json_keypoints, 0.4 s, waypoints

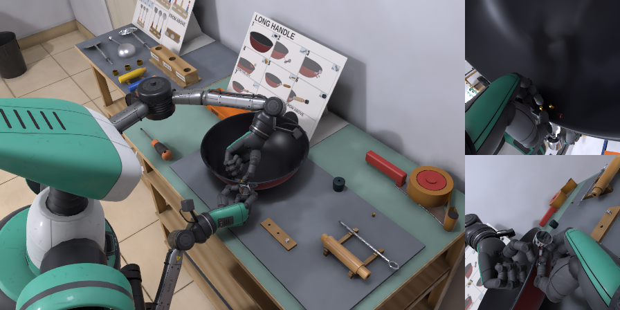R 500 127 85, 53 85 -3, 85 -53 -3, 0, tips 17 36 106, 19 55 108, 6 44 67, -10 41 59, -22 40 54. L 495 130 91, -51 -77 -37, 47 -61 64, 4, tips 18 -33 106, 18 -61 108, 6 -44 72, -10 -41 62, -21 -40 57. Base. Camera 298 -659 952, 17 71 -68, 95 -30 -8
{"right": {"points": [436.0, 25.3, 89.5, 491.3, 132.2, 85.8, 508.2, 121.6, 85.2], "thumb": [17.2, 36.3, 106.1], "index": [19.1, 54.9, 108.3], "middle": [6.2, 44.4, 67.0], "ring": [-9.8, 41.3, 59.5], "little": [-21.8, 40.0, 54.1]}, "left": {"points": [556.5, 223.4, 135.7, 500.9, 122.9, 98.7, 489.6, 137.9, 83.2], "thumb": [17.6, -32.9, 106.4], "index": [18.2, -60.7, 108.0], "middle": [6.4, -43.7, 71.5], "ring": [-9.8, -40.5, 62.2], "little": [-21.2, -39.6, 57.4]}, "base": [0.0, 0.0, 0.000]}

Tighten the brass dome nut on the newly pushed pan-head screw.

{"right": {"points": [436.2, 25.3, 89.8, 491.4, 132.2, 86.1, 508.3, 121.6, 85.4], "thumb": [17.4, 39.1, 105.1], "index": [19.4, 51.4, 106.6], "middle": [6.1, 44.4, 66.7], "ring": [-9.8, 41.4, 59.2], "little": [-20.8, 41.0, 53.1]}, "left": {"points": [556.7, 223.4, 135.3, 500.1, 124.3, 97.1, 490.7, 136.5, 84.3], "thumb": [17.6, -37.8, 106.4], "index": [19.2, -55.7, 108.0], "middle": [6.4, -43.8, 74.2], "ring": [-9.8, -40.5, 65.2], "little": [-21.5, -38.6, 60.0]}}
